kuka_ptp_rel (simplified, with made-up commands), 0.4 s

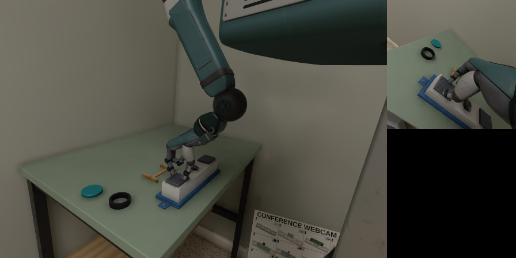R joints -26 79 136 -72 0, 308 137 871, 1 1 -100, 90 43 1, 11, tips 15 28 124, 15 65 125, 6 43 75. Torso joints 880. Base. Camera -107 387 1133, 79 -55 -26, -55 -83 8

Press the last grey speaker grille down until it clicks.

PTP_REL {A1 -0.18, A2 -2.67, A3 2.33, A4 0.25, A5 0.15}
GRIP(11.2)
